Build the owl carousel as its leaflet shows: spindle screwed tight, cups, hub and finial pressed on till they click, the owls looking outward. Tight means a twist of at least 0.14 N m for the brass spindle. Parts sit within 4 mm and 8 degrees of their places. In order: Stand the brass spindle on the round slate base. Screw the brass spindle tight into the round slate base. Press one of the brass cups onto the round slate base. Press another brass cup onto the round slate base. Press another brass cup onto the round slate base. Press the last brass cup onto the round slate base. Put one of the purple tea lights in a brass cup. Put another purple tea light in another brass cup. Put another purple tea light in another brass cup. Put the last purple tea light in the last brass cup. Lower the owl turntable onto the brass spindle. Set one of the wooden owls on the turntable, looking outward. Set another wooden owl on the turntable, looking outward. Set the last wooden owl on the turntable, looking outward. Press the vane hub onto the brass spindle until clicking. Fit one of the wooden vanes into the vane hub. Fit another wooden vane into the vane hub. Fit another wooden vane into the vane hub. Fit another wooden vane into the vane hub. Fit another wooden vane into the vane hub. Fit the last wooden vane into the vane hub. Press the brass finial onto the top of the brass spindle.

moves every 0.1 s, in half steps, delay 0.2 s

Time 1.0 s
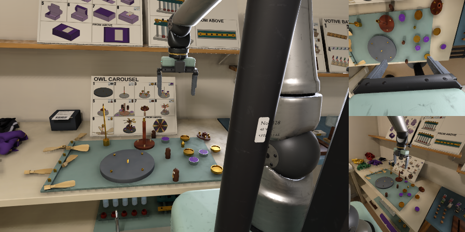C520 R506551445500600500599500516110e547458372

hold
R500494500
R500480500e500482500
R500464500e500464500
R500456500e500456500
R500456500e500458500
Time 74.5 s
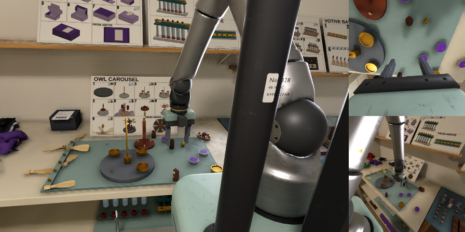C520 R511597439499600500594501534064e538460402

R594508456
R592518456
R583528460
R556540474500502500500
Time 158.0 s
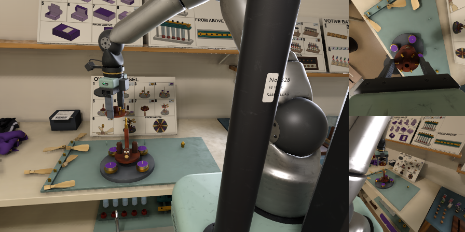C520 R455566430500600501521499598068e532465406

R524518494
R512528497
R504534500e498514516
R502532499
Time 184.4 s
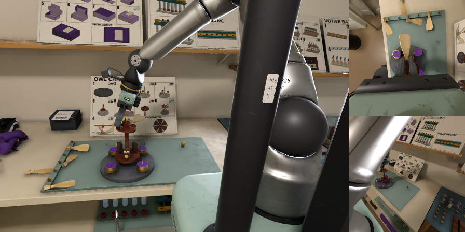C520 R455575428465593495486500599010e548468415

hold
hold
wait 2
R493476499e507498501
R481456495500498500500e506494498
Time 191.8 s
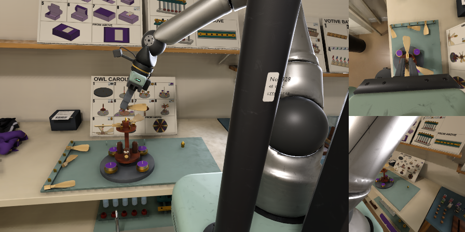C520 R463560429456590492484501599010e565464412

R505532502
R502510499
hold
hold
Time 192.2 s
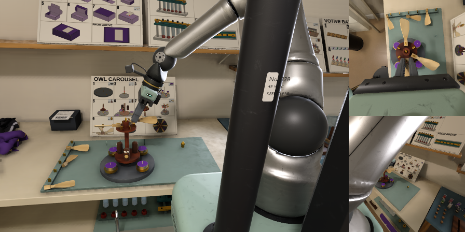C520 R469571430457590493485500599010e567467414

R498504501
R498506501
R498508501
R500508500
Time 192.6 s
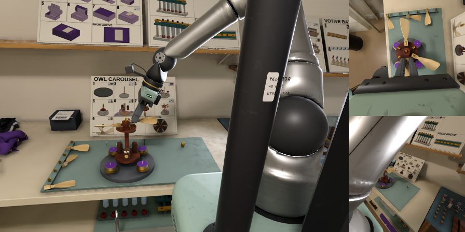C520 R469571430457590493485500599010e566467414

hold
hold
hold
R500506500501498502500
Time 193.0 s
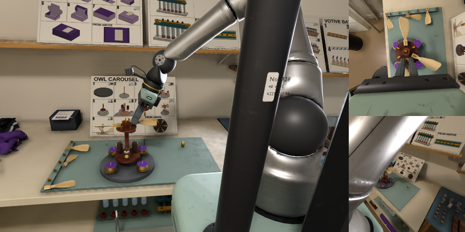C520 R469573430457590493485500599010e566467415

R499510503501496502500
R499510503500496500500
R500510500
hold
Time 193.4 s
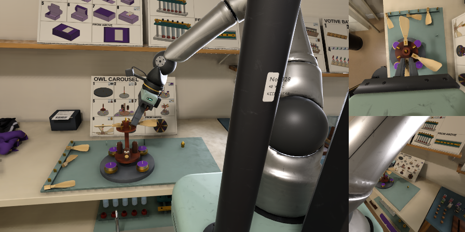C520 R469574430456590493483500599010e566468416

hold
hold
R500502500500500500515
R500502500500500500507
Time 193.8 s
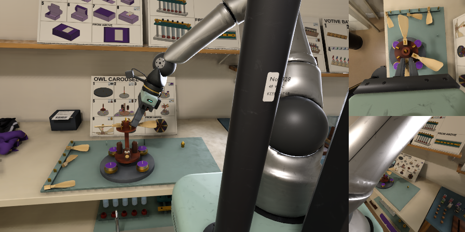C520 R469575430457590492482500598010e565469416

hold
hold
hold
hold
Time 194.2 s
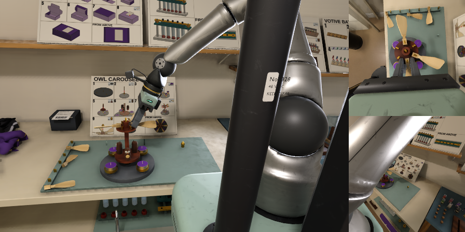C520 R469575430457590492482500598017e565469417

R500476504
R495456515
R481464547500500496500
R462488575499502494505
R435516567500502496500e443546544
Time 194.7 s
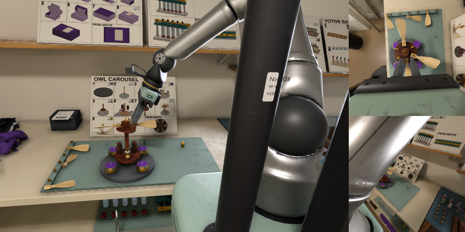C520 R469570431456590493482500598017e567468415

R416534542502500495500e418550542
R404544525503500492500e400550532
R403548517503502492500
R403548513501502493500
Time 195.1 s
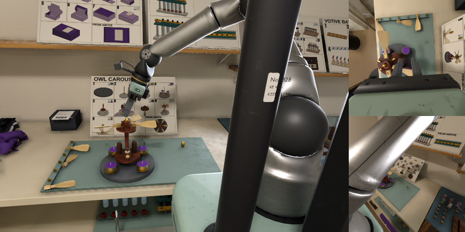C520 R456572445460592493483501599022e555477424

R402550509501502493500
R403552507503502492500
R403550507503500492500
R402548509502500495500
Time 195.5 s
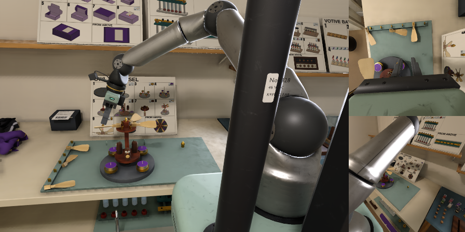C520 R435583448466594493484501599022e533489428

R402550509502502495500
R404552508502502495500
R410554508502502495500
R433552507
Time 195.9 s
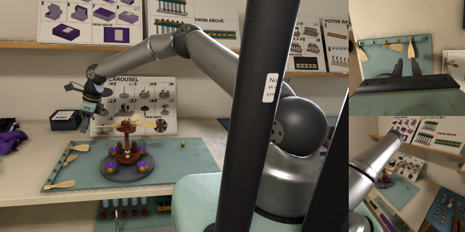C520 R413594450471596494485501599022e510506425

R460544502502500499500
R481524502502500499500
hold
hold
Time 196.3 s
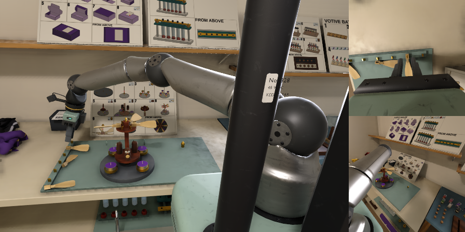C520 R399604452474597495485501599022e493526417

hold
R500518500
R499534498
R497540499
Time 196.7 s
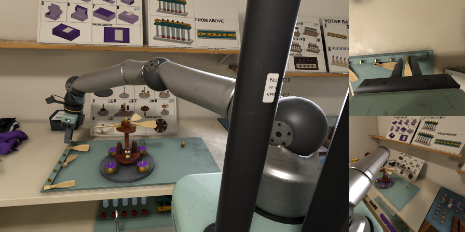C520 R398605452475597495485501599022e492527416

R497534499
R500522500
R501506502
hold
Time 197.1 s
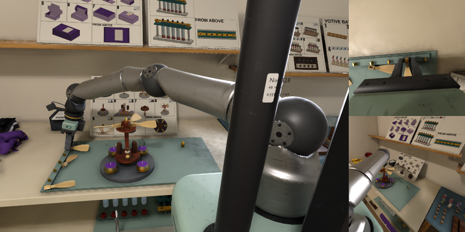C520 R398613451475597495485501599022e491532416

hold
R500500500500500500485
hold
hold
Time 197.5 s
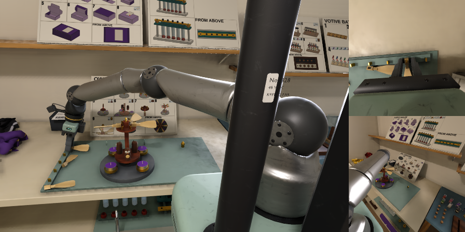C520 R398614451475597496485501599022e491533416

hold
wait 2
R500478500
R500458500
R500466500
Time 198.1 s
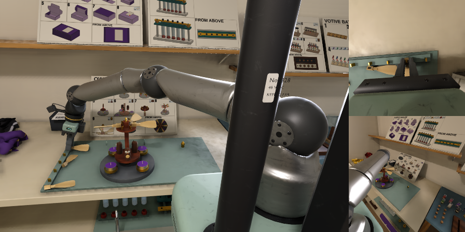C520 R398614451475597496485501599010e491533416

hold
hold
R500498500
hold
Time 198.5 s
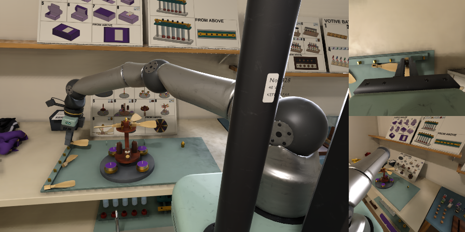C520 R398608451475597496485501599010e492529416

hold
R504478498500504500500
R506454498500508500500
R512426497500514500500e522440510
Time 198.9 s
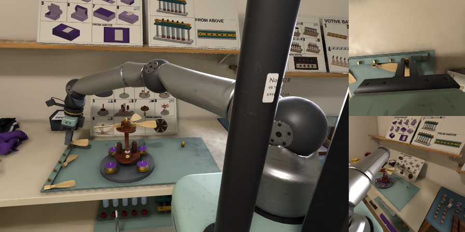C520 R398608451475597496485501599010e492529416

R514412496499518498500e528430505
R517402495499522498500e528422499
R520402491499524498500
R532406489499526498500
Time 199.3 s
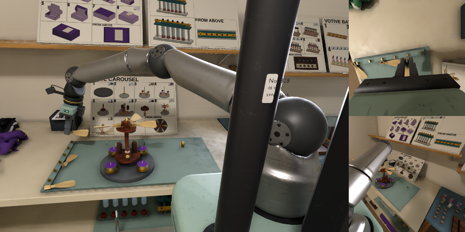C520 R400593451474597498495500600010e496516418

R543412484499528498500
R559422479499530498500
R571436472499530498500
R583454469499530498500
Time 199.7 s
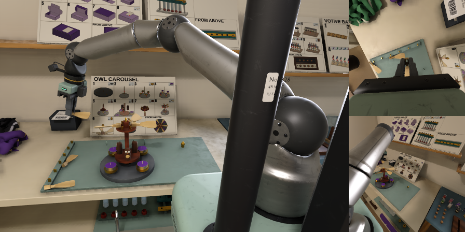C520 R407572448475597504515500599010e504496416

R587470465499530498500
R593486463498530496500
R595496462498530496500e560434462
R593500463499528498500
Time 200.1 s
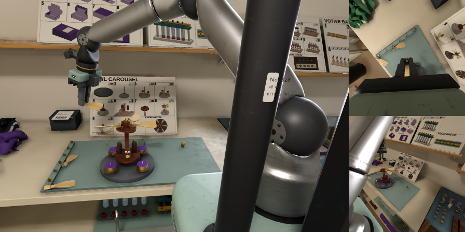C520 R424562441477597509538500592010e519475409

R595500462499528498500
R595504462497526499500
R593510463497524499500
R590522466499522498500
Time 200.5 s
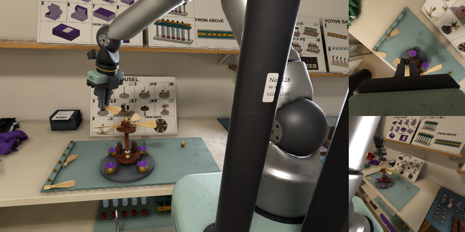C520 R445561433481597514558500582010e531460399

R582534467499520498500
R552542478499512498500
R522544491499506498500
R506528498
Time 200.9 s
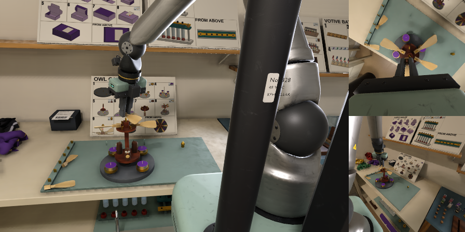C520 R465566425484597516571500570010e539452388

hold
R500500500
hold
hold
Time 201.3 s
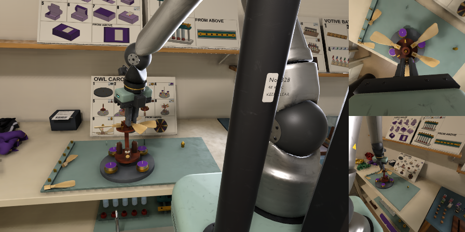C520 R468572424485597516573500568010e538453389

hold
R500502500
R500506500
R500508500
R500508500
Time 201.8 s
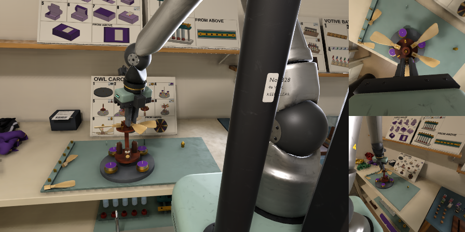C520 R468572424485598516573500568010e537453389

hold
hold
hold
R497504499500510500500
R497508497500518500500
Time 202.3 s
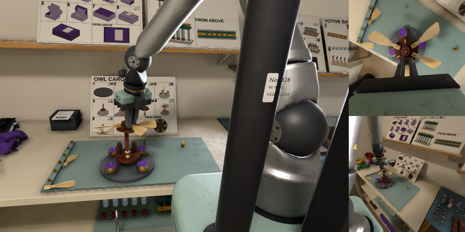C520 R468573424485598516573500568010e537453389

R497512497500512500500
R500512500
hold
R500502500
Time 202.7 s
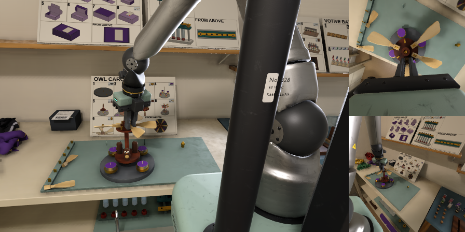C520 R467575423486598517578500562010e534454389

hold
hold
R500500500500500500514
R500500500500500500507
hold
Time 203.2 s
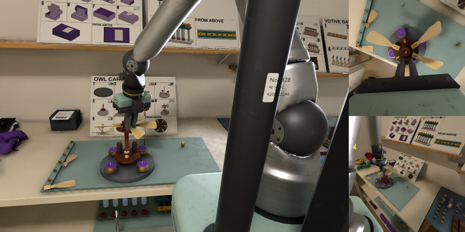C520 R467576423486598517578500562010e534454389

hold
hold
hold
R495478498
R483458492500502500500
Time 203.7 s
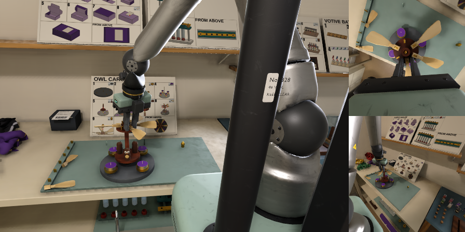C520 R467576423486598517578500562017e534454389

R453462477497508499500
R418480461497516497482
R402492455494522496500
R402498455493524494500e430536515
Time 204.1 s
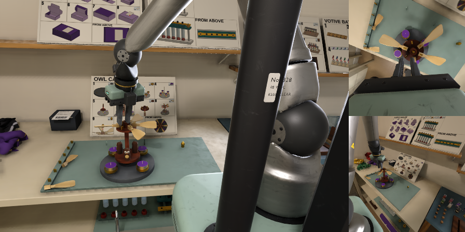C520 R460569420487598517581500559017e534453387

R403512472493526494500
R405530491492528497500
R418550517491528499500
R433566542491528499500
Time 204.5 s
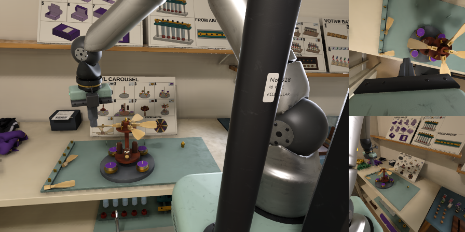C520 R438570412495599513591499542000e518461389

R441574556492530497500
R442574557493528499500
R442572557492526501500
R443574559492526501500
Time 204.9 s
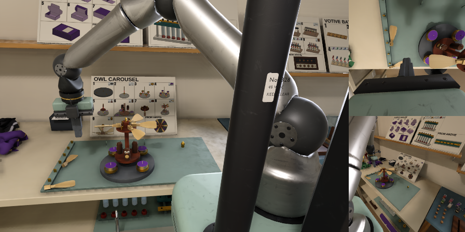C520 R423585421499600507598499521000e501478397

R442574557494524501500
R447572553494520501500
R463566540496512502500
R480554524499506503500
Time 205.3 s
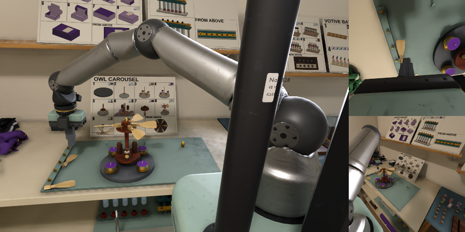C520 R410601433501600501600499502000e489502403

R489528511
hold
hold
hold
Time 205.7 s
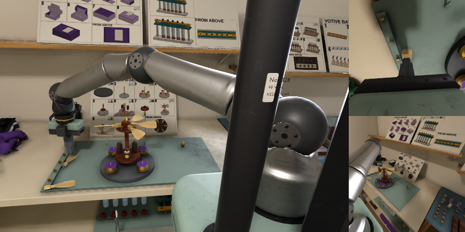C520 R406610438500600500600500497000e484519404

R501512502
R502524504
R503530501
R502528499
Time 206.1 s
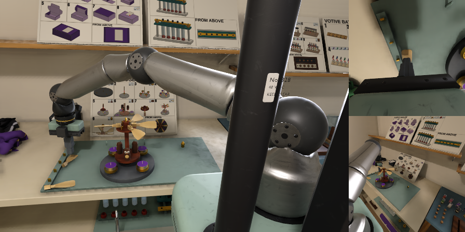C520 R406612438500600500600500497000e484520405

R500516500
hold
hold
R513504501
